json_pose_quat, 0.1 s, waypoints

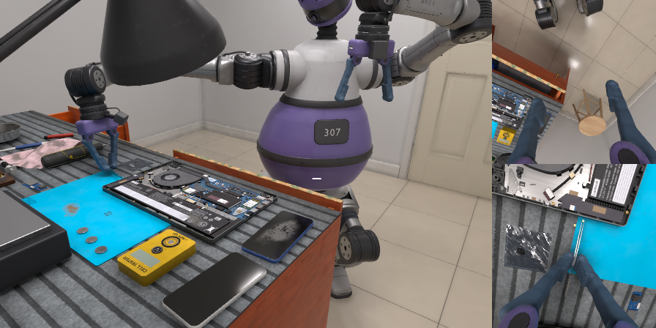R 338 -653 784, 15 14 -98, 69 -72 0, 3. L 443 -45 968, 0 0 -100, 0 100 0, 100. Camera 1191 -418 1126, -92 13 -38, 13 99 1
{"right": {"position": [0.338, -0.653, 0.784], "rotation": [0.038, -0.923, -0.370, -0.095], "gripper": 0.003}, "left": {"position": [0.443, -0.045, 0.968], "rotation": [0.000, 0.001, -1.000, 0.000], "gripper": 0.100}}

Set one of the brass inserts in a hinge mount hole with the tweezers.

{"right": {"position": [0.340, -0.652, 0.785], "rotation": [0.038, -0.925, -0.366, -0.095], "gripper": 0.006}}
